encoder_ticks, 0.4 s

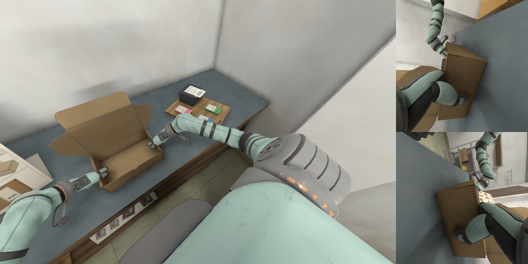R joints 22 41 -26 97 99 -56 -73, 481 -151 30, 51 24 -83, -10 97 21, 5, tips 11 31 103, 18 48 103, 4 48 104. L joints 27 37 -34 99 81 -52 -57, 487 97 28, 52 -16 -84, 5 99 -16, 7, tips 11 -38 104, 17 -56 105, 4 -59 104. Torso joints 270. Base. Camera 98 -51 592, 43 -45 -79, -66 -75 6
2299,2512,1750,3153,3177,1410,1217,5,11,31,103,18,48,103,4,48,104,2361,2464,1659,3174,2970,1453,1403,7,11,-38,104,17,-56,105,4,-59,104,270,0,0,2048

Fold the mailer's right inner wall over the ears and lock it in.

2296,2497,1739,3132,3141,1425,1205,0,14,47,97,17,42,101,3,45,102,2360,2458,1657,3164,2965,1459,1388,0,12,-48,100,17,-53,104,4,-58,104,269,0,0,2048
